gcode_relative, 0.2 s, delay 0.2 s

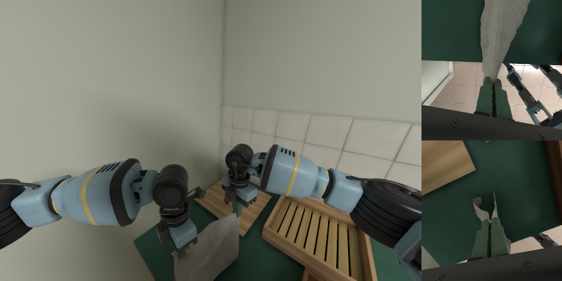R 529 -91 1040, -2 -2 -100, -80 -60 3, 2. L 406 80 1037, -2 -2 -100, -80 -61 3, 2. Base. Head 0 20. Camera 156 0 1440, 94 0 -34, 0 -100 0

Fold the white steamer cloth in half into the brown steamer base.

T1 G91 G1 X-39.8 Y-4.5 Z20.3 A-0.5 B0.9 C-5.7 S0.0
T2 G91 G1 X-21.6 Y1.9 Z20.2 A-0.5 B1.2 C-5.7 S0.0
